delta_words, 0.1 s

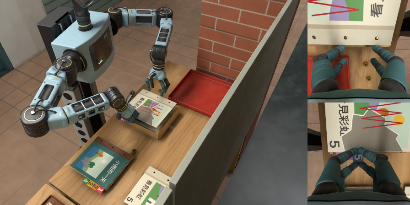R -150 954 840, 20 93 31, 84 0 -55, 0, tips 18 -8 130, 19 5 131, -19 6 129, -19 -7 129. L -25 957 1032, -9 99 -14, -84 0 55, 62, tips 18 39 131, 19 -39 131, -19 -38 131, -19 39 131. Base. Camera 1048, -3 71 70, 100 5 0

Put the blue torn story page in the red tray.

R right 8 up 24 away 9 tipaway 1 tipright 1t500502499i500496498m500498499r500501500 L up 25 near 2 tipnear 1 tipleft 1 close 1t502499500i500499501m500499500r500500500 B500500500
